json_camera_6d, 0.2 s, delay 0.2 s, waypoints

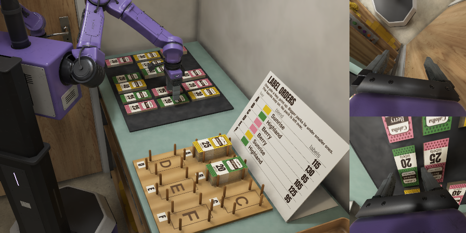R -8 -102 1620, 0 79 61, -33 -57 75, 69. L -592 -237 1758, 0 79 61, -84 -34 43, 94. Base. Camera 1831, 0 -79 -62
{"right": {"position": [-0.008, -0.102, 1.620], "rotation": [-0.943, 0.201, -0.266, -0.333, -0.574, 0.748], "gripper": 0.069}, "left": {"position": [-0.592, -0.237, 1.758], "rotation": [-0.548, 0.514, -0.660, -0.837, -0.337, 0.432], "gripper": 0.094}, "base": [0.000, 0.000, 0.000]}

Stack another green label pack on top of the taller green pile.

{"right": {"position": [-0.008, -0.103, 1.620], "rotation": [-0.942, 0.208, -0.265, -0.337, -0.581, 0.741], "gripper": 0.069}, "left": {"position": [-0.593, -0.237, 1.758], "rotation": [-0.545, 0.514, -0.663, -0.839, -0.335, 0.429], "gripper": 0.094}, "base": [0.001, 0.000, 0.000]}
